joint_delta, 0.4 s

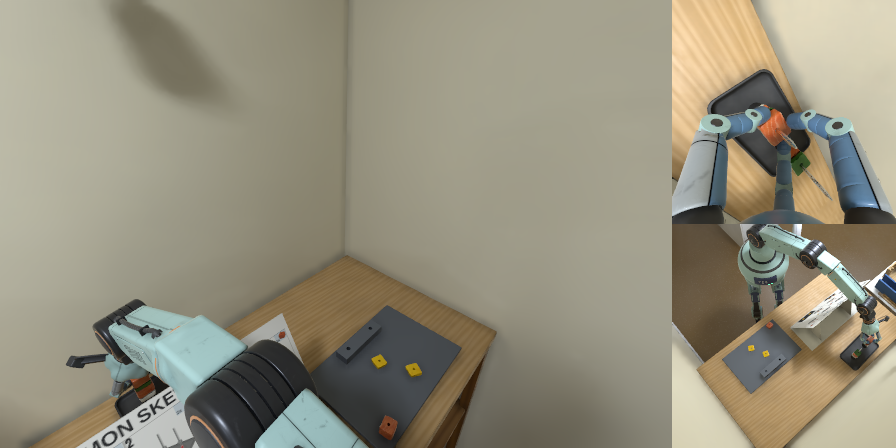R joints -42 62 46 -7 39 66, 608 536 117, 39 31 -87, 88 -40 25, 26, tips 0 -26 146, 11 6 142, -22 12 147. Torso joints 317. Base. Camera 58 191 738, 86 -19 -47, -21 -98 0

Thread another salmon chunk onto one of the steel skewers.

R500500499500500500502t500498500i502501500m498501500
